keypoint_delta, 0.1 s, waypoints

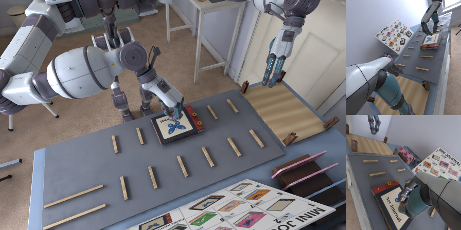R -25 564 436, -1 100 1, 79 1 -61, 7, tips 21 43 153, 34 69 155, 9 71 155. L 376 508 603, 0 100 1, 34 -1 94, 119, tips 22 14 152, 30 -130 154, 6 -130 154. Base. Camera 1449, -2 80 60, 100 3 0

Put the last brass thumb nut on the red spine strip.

R575504545505499493498499506t501508498i499497499m499498498 L499499500501501500501500500 B500500500
